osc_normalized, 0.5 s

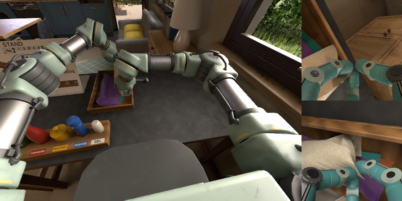R 557 51 83, 47 21 -86, -78 55 -30, 0, tips 0 -1 139, 10 7 148, -7 5 146. L 784 90 139, 59 -15 -80, 81 10 58, 5, tips 0 15 147, 8 -3 146, -8 -3 146. Base. Head -10 48. Camera 105 -13 478, 65 -12 -75, -17 -98 0

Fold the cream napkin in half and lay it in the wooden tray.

[0.003, -0.002, -0.007, 0.000, 0.000, 0.000, 1.00, 0.000, 0.000, 0.000, 0.000, 0.000, 0.000, 0.000, 0.000, 0.000, 0.005, 0.002, 0.009, 0.000, 0.000, 0.000, 1.00, 0.000, 0.000, 0.000, 0.000, 0.000, 0.000, 0.000, 0.000, 0.000, 0.000, 0.000, 0.000, 0.000, 0.000]
